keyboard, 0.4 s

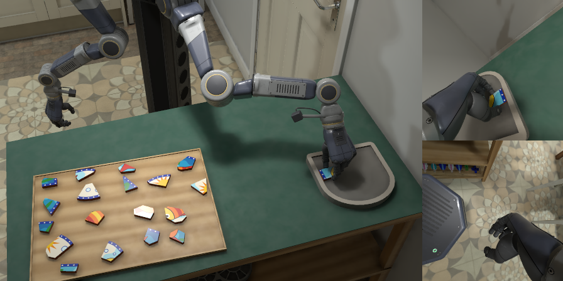R -599 1439 1461, 27 83 49, -40 56 -72, 32, tips 15 23 124, 21 70 125, 4 70 125, -12 70 122, -28 73 109. L 325 1132 917, 0 100 -1, -32 0 95, 18, tips 16 -24 125, 15 -69 125, 7 -45 63, -10 -43 56, -22 -41 51. Base. Camera 1984, -1 74 68, 100 2 0

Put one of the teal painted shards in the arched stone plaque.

R> x1 L> f2 z3 thumb -1 15 2 index -2 -14 3
